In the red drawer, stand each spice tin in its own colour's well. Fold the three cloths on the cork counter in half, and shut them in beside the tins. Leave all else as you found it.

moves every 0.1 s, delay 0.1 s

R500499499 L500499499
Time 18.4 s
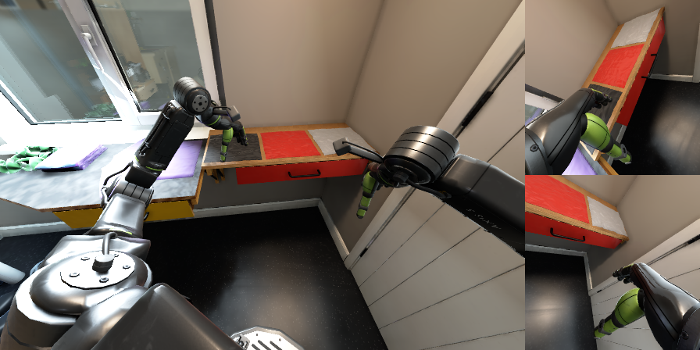C541 R565583325500600500551500586096t515488623i521606624m504606625r487607622l472604602e607559256 L474579375500600499449499414096t515512623i521394624m504394625r487393622l472396602e415580323 E531540

E490503
E465511
E433521
E407530
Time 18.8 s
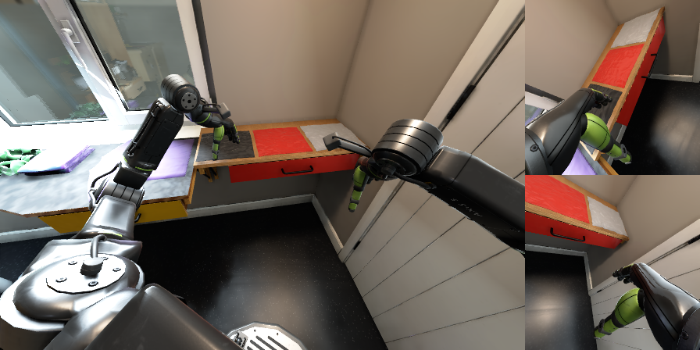C544 R552582332500600500540500592096t515488623i521606624m504606625r487607622l472604602e603558269 L457578371500600499460499408096t515512623i521394624m504394625r487393622l472396602e404579313 E524542

E400532
L501498499 E413528
E444518
hold
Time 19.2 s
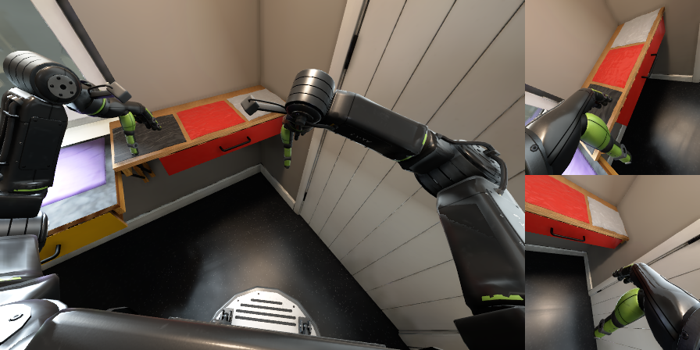C550 R510579346500600500504500600096t515488623i521606624m504606625r487607622l472604602e580556306 L407575347500600499497499400096t515512623i521394624m504394625r487393622l472396602e379577274 E502549

hold
hold
hold
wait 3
B501498507
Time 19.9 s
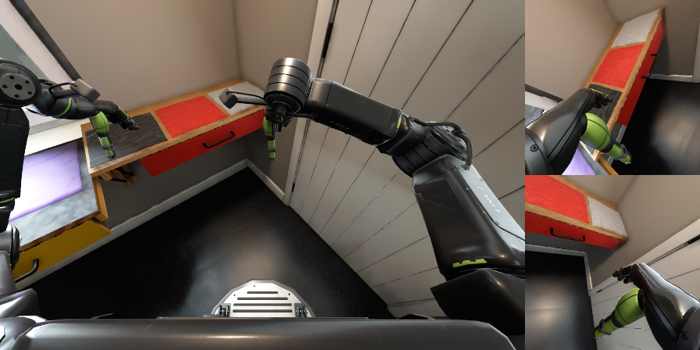C551 R506579347500600500500500600096t515488623i521606624m504606625r487607622l472604602e577555309 L402575344500600499500499400096t515512623i521394624m504394625r487393622l472396602e378576270 E500550

B502493518
B504488531
R503499499 B506484543
B508480554
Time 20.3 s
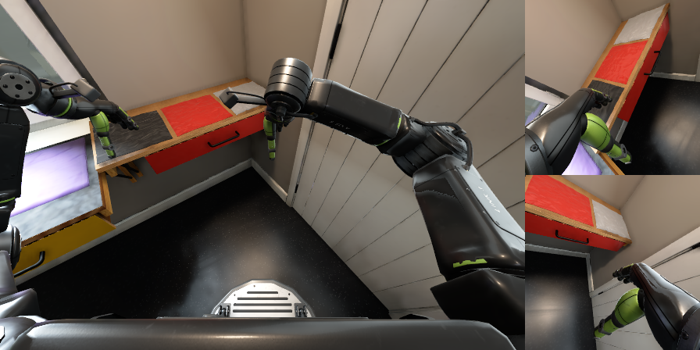C551 R506579347500600500500500600096t515488623i521606624m504606625r487607622l472604602e577555311 L403575344500600499500499400096t515512623i521394624m504394625r487393622l472396602e379576268 E500550

L501499499 B510477562
B511475569
B511474573
B512473575
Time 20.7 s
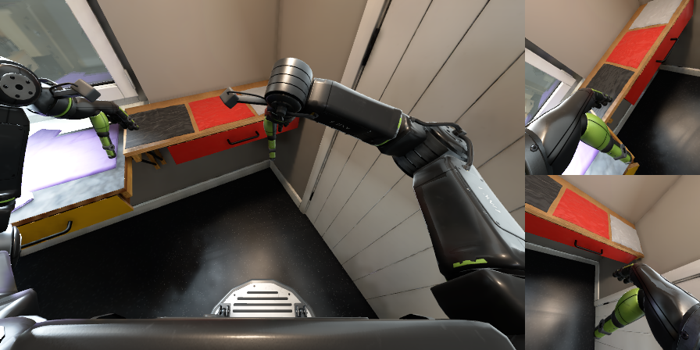C551 R506579347500600499500501600096t515488623i521606624m504606625r487607622l472604602e576555312 L403575344500600499500499400096t515512623i521394624m504394625r487393622l472396602e378577267 E500550

B512472577
B512473575
B510475569
B509477563
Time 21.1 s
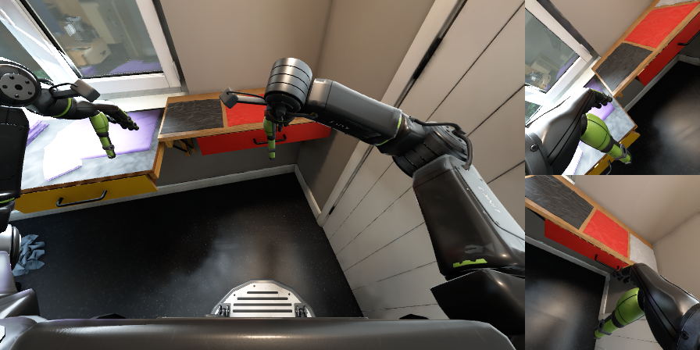C551 R506579347500600500500500600096t515488623i521606624m504606625r487607622l472604602e576555312 L402575344500600499500499400096t515512623i521394624m504394625r487393622l472396602e378577267 E500550

B508480554
B507484544
B505488533
B503493520
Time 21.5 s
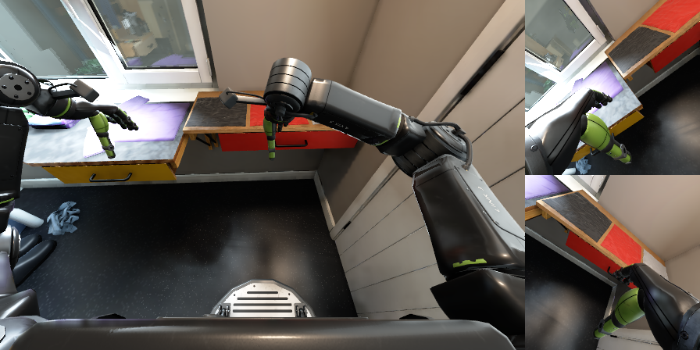C551 R506579347500600500500500600096t515488623i521606624m504606625r487607622l472604602e576555310 L402575344500600499500499400096t515512623i521394624m504394625r487393622l472396602e377577268 E500550

hold
hold
B500500500
R500499499
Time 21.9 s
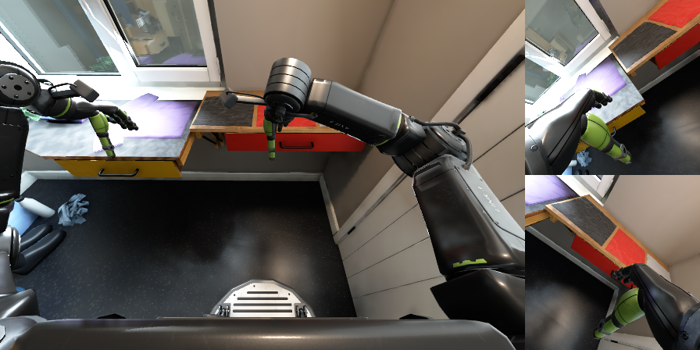C551 R506579347500600500500500600096t515488623i521606624m504606625r487607622l472604602e577555309 L402575344500600499500499400096t515512623i521394624m504394625r487393622l472396602e378577269 E500550

R499501499499500503500
R494503498498501506500
R489505496496502510500e501507499
R484507494495503514500e501507499
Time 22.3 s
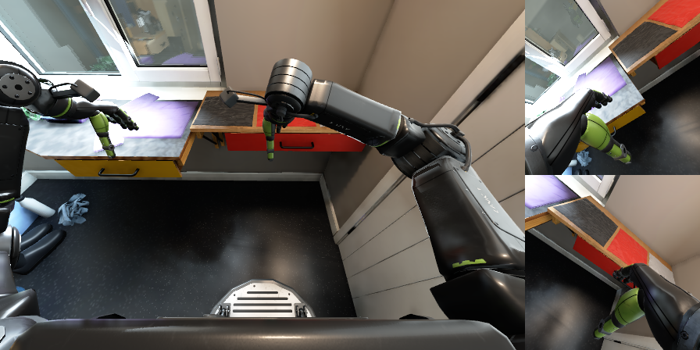C551 R503580346494600497501503600096t515488623i521606624m504606625r487607622l472604602e577557309 L402575344500600499500499400096t515512623i521394624m504394625r487393622l472396602e378576269 E500550

R480508492493505518500e501509499
R476509490490506522500e501514498
R472506490487508526500e502516497
R469505488484509529500e502518496
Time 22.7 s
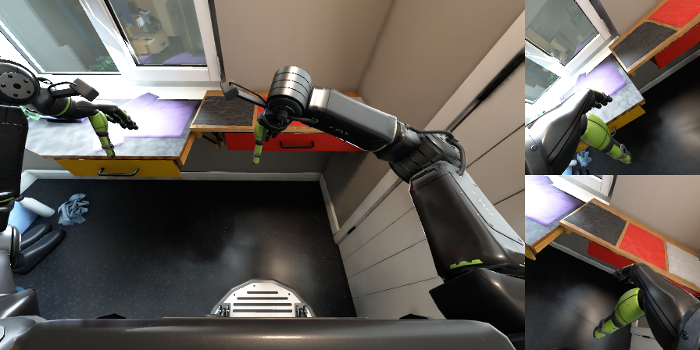C551 R492584343466593487506516598096t515488623i521606624m504606625r487607622l472604602e578562308 L403575344500600499500499400096t515512623i521394624m504394625r487393622l472396602e378576270 E500550

R468502486481511531500e503521495
R468496485477514533500e503522494
R469492486473515535500e503523493
R471487488468517537500e503524492
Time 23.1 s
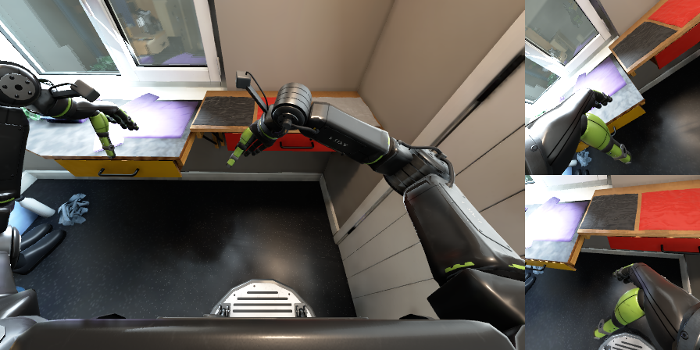C551 R476583336424560473508549587096t515488623i521606624m504606625r487607622l472604602e579572306 L402575344500600499500499400096t515512623i521394624m504394625r487393622l472396602e378577269 E500550

R476482492464518537500e503526490
R482478497459519538500e503527488
R489475503455519539500e504527487
R497475509452518540500e505527485
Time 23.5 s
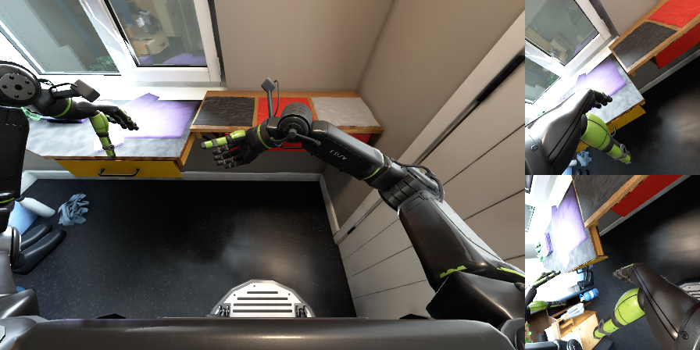C551 R465573335402495483487587547096t515488623i521606624m504606625r487607622l472604602e580583301 L402575344500600499500499400096t515512623i521394624m504394625r487393622l472396602e378577269 E500550

R505477516449517540500e504527484
R513481522447516540500e503527482
R521487527446515539500e503526481
R528493531446513540500e503524481
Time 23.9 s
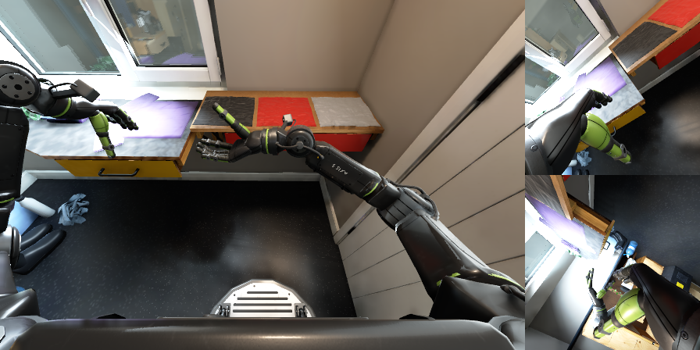C551 R469562345424444533438578488096t515488623i521606624m504606625r487607622l472604602e582594294 L402575344500600499500499400096t515512623i521394624m504394625r487393622l472396602e378576270 E500550

R534502532448512541500
R539511532450511542500
R542518532451510543500
R543525529455510542500e502519479
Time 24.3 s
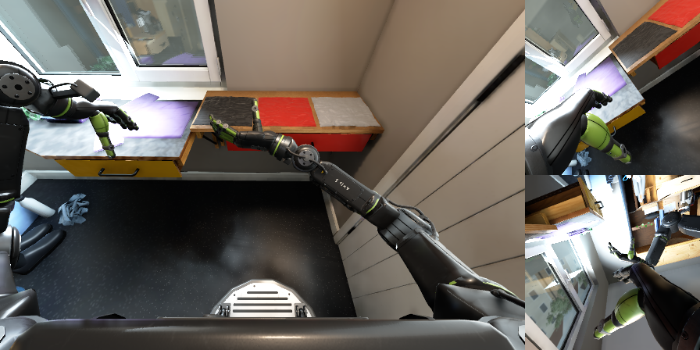C551 R486565361468458585406505467096t515488623i521606624m504606625r487607622l472604602e583604285 L402575344500600499500499400096t515512623i521394624m504394625r487393622l472396602e378577270 E500550

R545531525459511541500e503516479
R545535520463511541500e503515479
R544539516466512540500e502514480
R542540511471512537500e502513481
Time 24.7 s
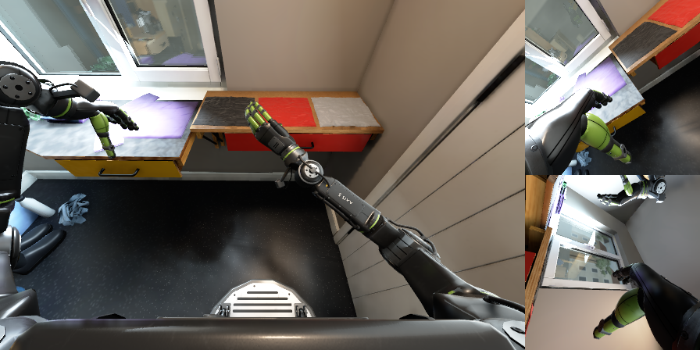C551 R506581372495505600423437499096t515488623i521606624m504606625r487607622l472604602e585610276 L402575344500600499500499400096t515512623i521394624m504394625r487393622l472396602e378577270 E500550

R539539507475513534500e502511482
R536538503478513531500e502509484
R531534500482512527500e501507486
R528531498485511523500e501506488
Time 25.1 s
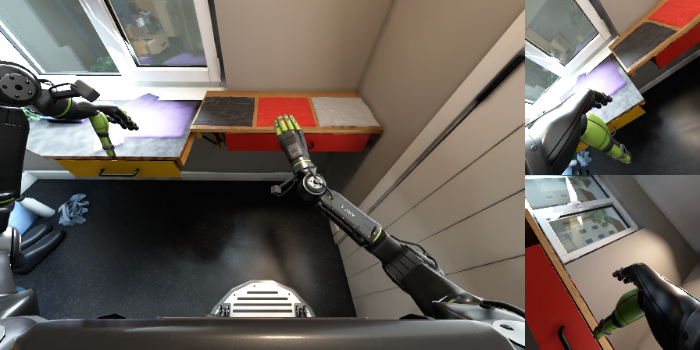C551 R523600375502540592465414538096t515488623i521606624m504606625r487607622l472604602e586614269 L402575344500600499500499400096t515512623i521394624m504394625r487393622l472396602e378577270 E500550

R523525497488510519500e501505490
R519521496491509515500e501504492
R514515496494507511500e500503494
R509510497496504507500e500502496
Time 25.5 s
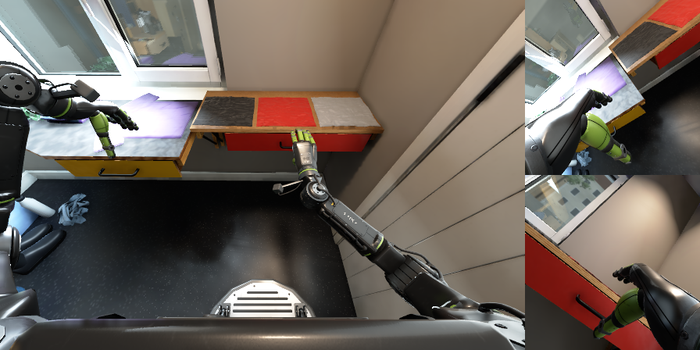C551 R532612373501555584495417555096t515488623i521606624m504606625r487607622l472604602e586616265 L402575344500600499500499400096t515512623i521394624m504394625r487393622l472396602e378577270 E500550

R504503498498502503500
R502500499499501501500
hold
hold
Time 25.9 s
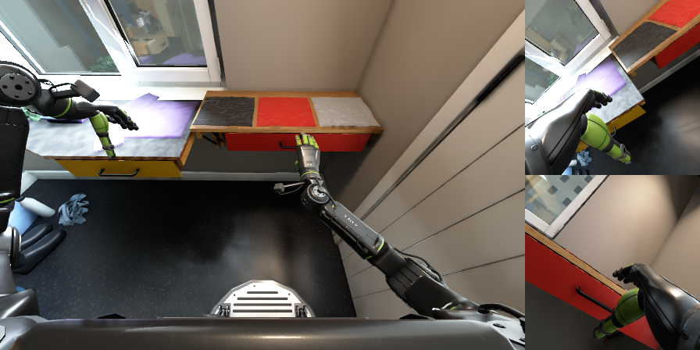C551 R534614373501557582501418557096t515488623i521606624m504606625r487607622l472604602e586616264 L402575344500600499500499400096t515512623i521394624m504394625r487393622l472396602e378577270 E500550

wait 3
R501498499
hold
hold
R501499499
hold
R501500500t500510501i500490501m500489500r500489500l500492504
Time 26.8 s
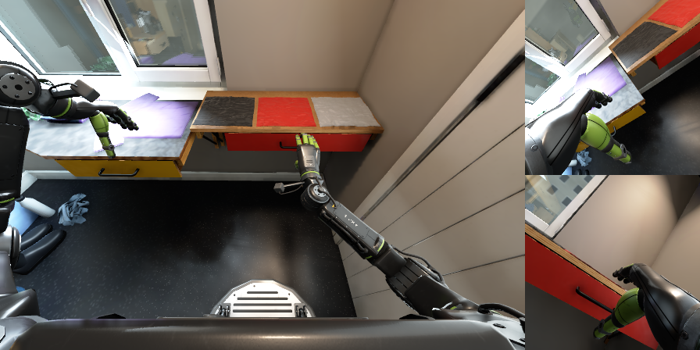C551 R534614373501557582501418557096t515488623i521606624m504606625r487607622l472604602e586616264 L402575344500600499500499400096t515512623i521394624m504394625r487393622l472396602e378577270 E500550

R501502504t500512501i500488501m500488500r500488500l500491505
R501503507t500514501i500487500m500488500r500489500
R500502508t500512500i500489500m500488500r500488500l501493503
R501503508t500512500i500488500m500488500r500488500l501491503
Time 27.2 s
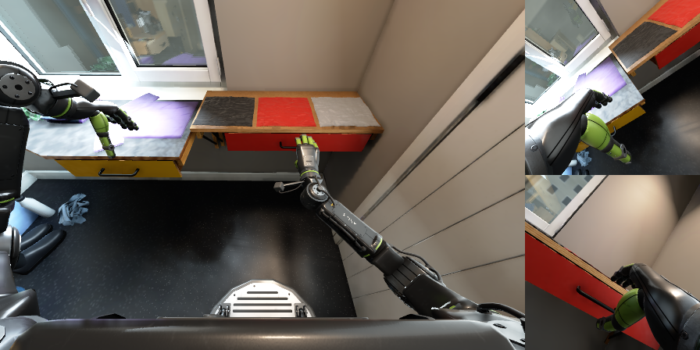C551 R534615375501557582501418557072t515504625i521589625m504591625r488592622l472595607e585616266 L402575344500600499500499400096t515512623i521394624m504394625r487393622l472396602e378577270 E500550

R501503507t500512500i500488500m500488500r500488500l500490502
R501503507t500511500i500488500m500488500r500488500l500487501
R501503507t500510500i500495500m500490500r500490500l500489500
R501503507t500502500i500495500m500495500r500495500l500496500
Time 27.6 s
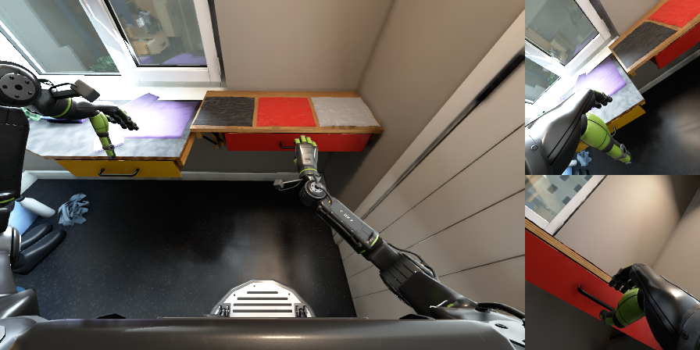C551 R534617379501557582501418557043t515518625i521575625m504575625r488576622l472579610e583616267 L402575344500600499500499400096t515512623i521394624m504394625r487393622l472396602e378577270 E500550

R501503507t500502500i500497500m500497500r500497500l500497500
R501503507i500498500l500497500
R501503508t501512498i500494499m500496499
R501502507t500503500i500498500m500499500
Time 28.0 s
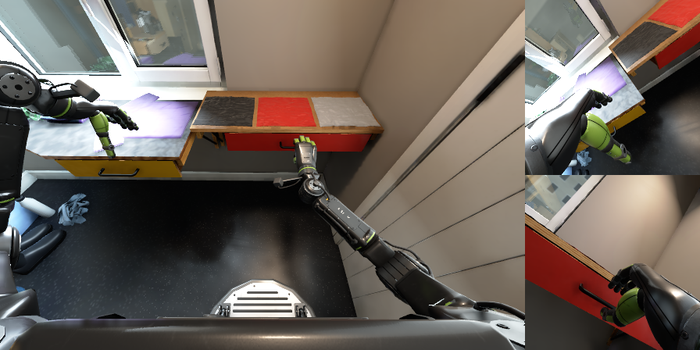C551 R534618382501557582501418557035t515522624i521572625m504572625r488573622l472575610e581616269 L402575344500600499500499400096t515512623i521394624m504394625r487393622l472396602e378577270 E500550

R501503507t500499500i500501500
R501503507
R501503507m500501500
R501503507
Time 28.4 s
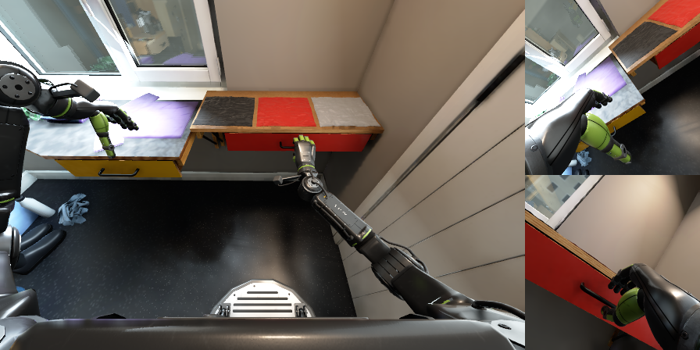C551 R534620386501557582501418557036t515521624i521572625m504572625r488573622l472575610e579616271 L402575344500600499500499400096t515512623i521394624m504394625r487393622l472396602e378577270 E500550

R500504507
R501504507e498497506
R501504506
R501504506
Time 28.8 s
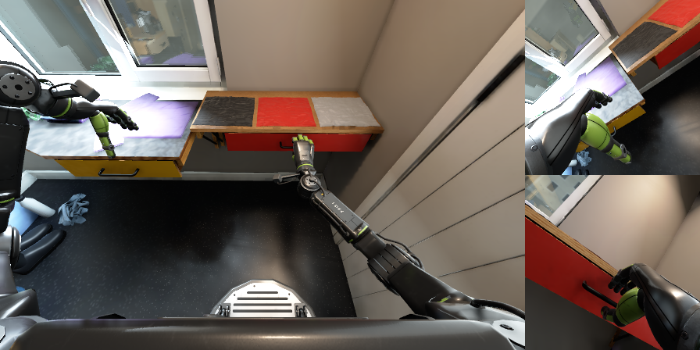C551 R534622389501557582501418557037t515521624i521573625m504572625r488573622l472575610e578615273 L402575344500600499500499400096t515512623i521394624m504394625r487393622l472396602e378577270 E500550

R501504507
R501503507500500500500
R500504507
R500503505
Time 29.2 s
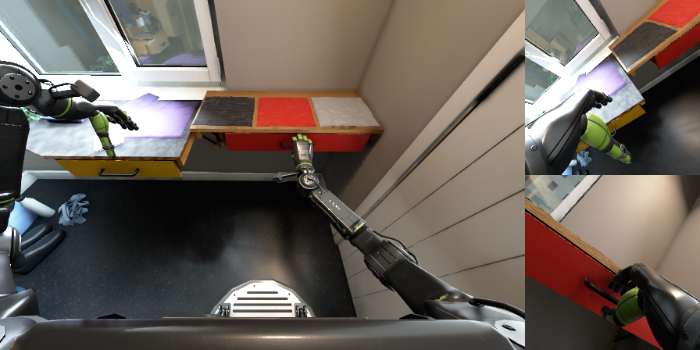C551 R534625392501557582501418557037t515521624i521573625m504572625r488573622l472575610e576615275 L402575344500600499500499400096t515512623i521394624m504394625r487393622l472396602e378577270 E500550

hold
hold
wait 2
Rt500505500i500495500m500495500r500495500l500496500
R501499500
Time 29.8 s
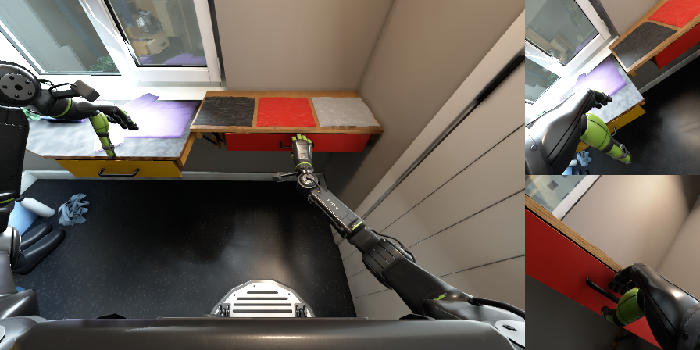C551 R534625393501557582501418557035t515522624i521571625m504571625r488572622l472574610e575615275 L402575344500600499500499400096t515512623i521394624m504394625r487393622l472396602e378577270 E500550

Ri500495500m500495500r500495500l500496500
Rt500504500i500495500m500495500r500495500l500495500
Rt500504500i500495500m500495500r500495500l500495500
Rt500504500i500495500m500495500r500495500l500494500
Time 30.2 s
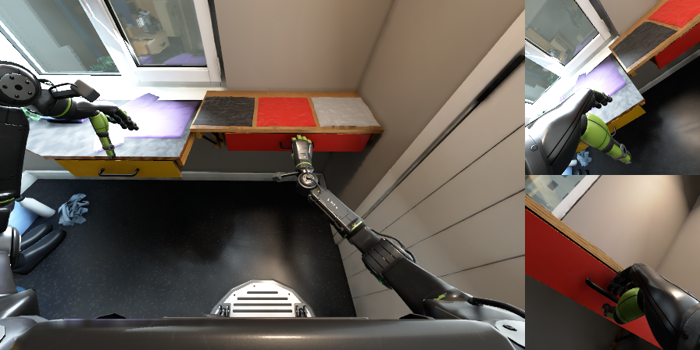C551 R534625393501557582501418557022t515528624i521564625m504564625r488565622l472567610e575615275 L402575344500600499500499400096t515512623i521394624m504394625r487393622l472396602e378577270 E500550

Rt500504500i500495500m500495500r500494500l500494500
Rt500504500i500495500m500495500r500494500l500494500
Rt500504500i500495500m500495500r500494500l500494500
Rt499504500i500495500m500495500r500494500l500494500
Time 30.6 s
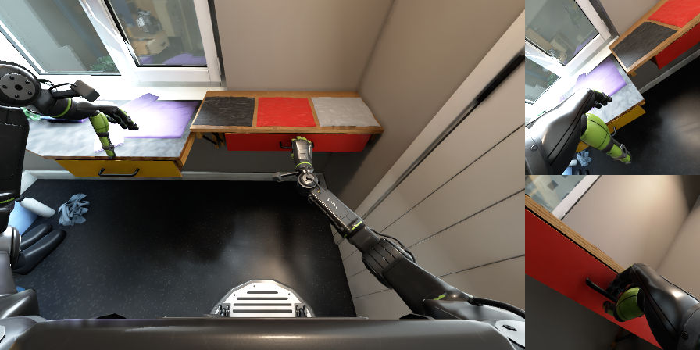C551 R534625393501557582501418557011t516533624i521558625m504558625r488557622l472560610e575615275 L402575344500600499500499400096t515512623i521394624m504394625r487393622l472396602e378577270 E500550

R501499499t499504500i500495500m500495500r500494500l501494500
Rt500504500i500495500m500495500r500497500l501495499
Rt500505500i500495500m500496500r500500499
Rt500502500i500497500m500499500r500498499l500498500
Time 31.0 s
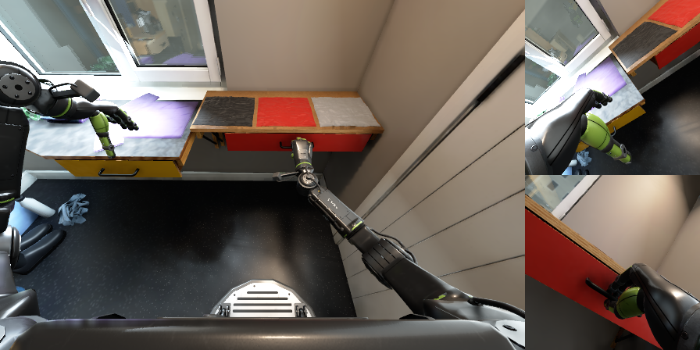C551 R534625393501557582501418557002t515536625i521553626m504552626r487555623l473553609e575615275 L402575344500600499500499400096t515512623i521394624m504394625r487393622l472396602e378577270 E500550

Rt502514495i499492497m500497498r501496498l499500500
Rt504529486i498483491m501493495r501494498l500499500
Rt506540476i498477487m501489493r501493497l501497499
Rt505537478r501493497
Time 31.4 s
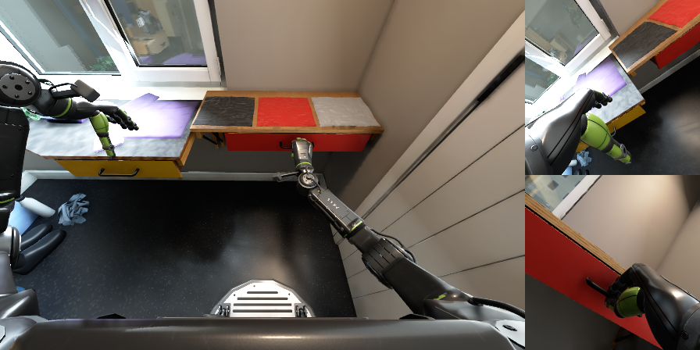C551 R534625393501557582500418557000t515540623i520551625m505550624r488553622l472554609e575615275 L402575344500600499500499400096t515512623i521394624m504394625r487393622l472396602e378577269 E500550

Rm500490495r501493497
Rm500491496
Rt505536479i498479489
Rl501496499
hold
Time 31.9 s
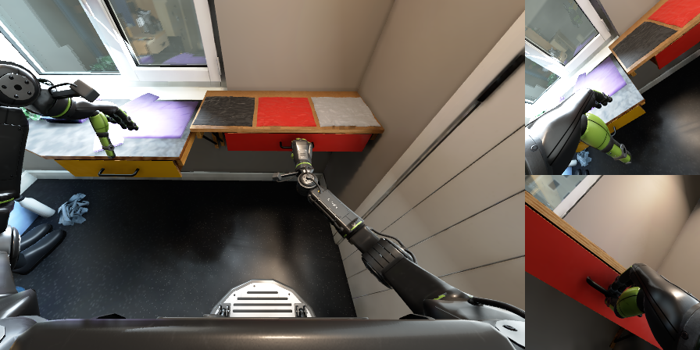C551 R535625393502557582500418557000t516540623i521551625m506549624r488553622l473554609e575615275 L402575344500600499500499400096t515512623i521394624m504394625r487393622l472396602e378576269 E500550

R500497497
R500497495
R500497492
R500497489
R500497486
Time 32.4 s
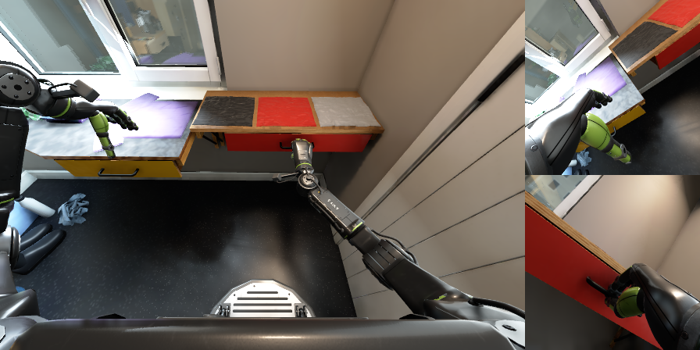C551 R535625391502557582500418557000t516541623i521551625m506549625r488553622l473554609e576615274 L402575344500600499500499400096t515512623i521394624m504394625r487393622l472396602e378576269 E500550

R500497483
R500497480
R501497478
R501497477
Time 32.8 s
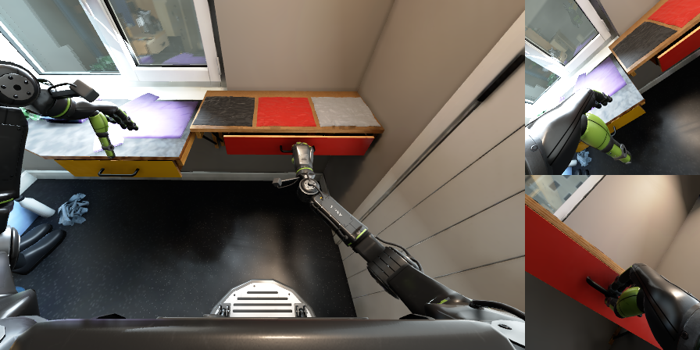C551 R534625385502557582499418558000t516540623i521551625m506549625r488553622l473554609e579617269 L402575344500600499500499400096t515512623i521394624m504394625r487393622l472396602e378576269 E500550

R501497476m499492495l502495498
R501497475e511503484
R501497473e512503484
R501497472e510503482
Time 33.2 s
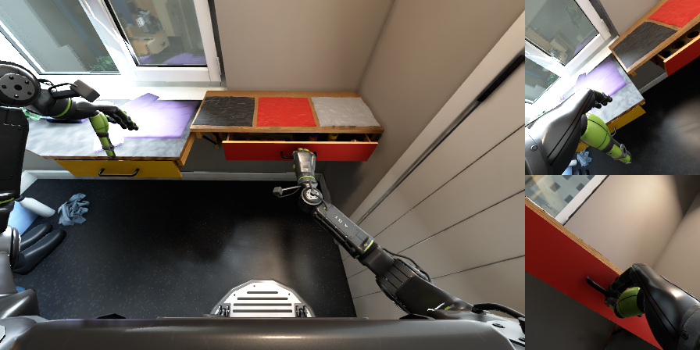C551 R534625375502558582499418558000t516540623i521551625m504549624r488553622l473553609e583619262 L402575344500600499500499400096t515512623i521394624m504394625r487393622l472396602e378576269 E500550

R501497472e509503481
R501497472
R501497472m500493496l501497499
R501497472
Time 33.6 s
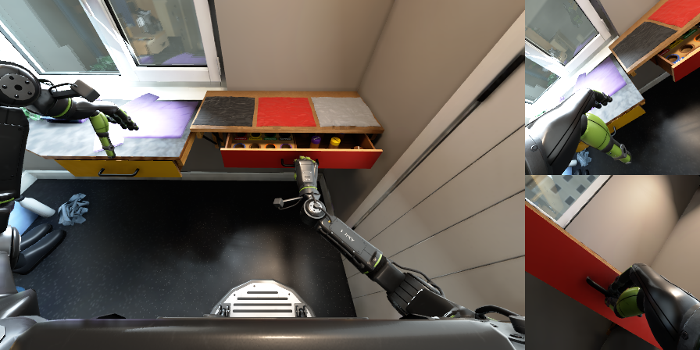C551 R534626364502558582499418558000t516540623i521551625m504549624r488553622l473553609e586620255 L402575344500600499500499400096t515512623i521394624m504394625r487393622l472396602e378577269 E500550

R501497473
R502496475
R502496477e508500486
R502497480e507499488
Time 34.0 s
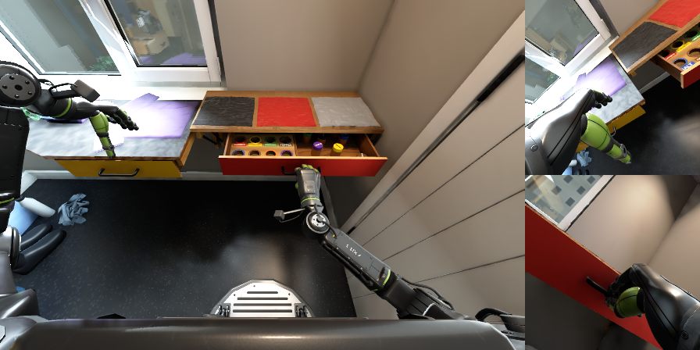C551 R534626354502558582499418558000t516540623i521551625m503549624r488553622l473554609e589620248 L402575344500600499500499400096t515512623i521394624m504394625r487393622l472396602e378576269 E500550

R502496483e505499489
R502496486e503499491
R502497489
R502497493
